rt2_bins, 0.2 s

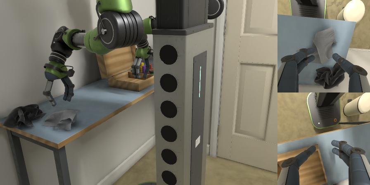R 202 -206 98, 2 21 -98, 9 97 21, 41, tips 0 -29 145, 12 28 146, -12 29 147. L 292 234 103, 0 0 -100, 1 100 0, 45, tips 0 32 145, 12 -31 146, -12 -31 147. Base. Camera -485 834 443, 53 -78 -33, -83 -55 -4

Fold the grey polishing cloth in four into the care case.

0 128 128 128 128 128 128 171 128 128 128 128 128 128 128 128 128 128 128 128 128 128 128 163 128 128 128 128 128 128 128 128 128 128 128 128
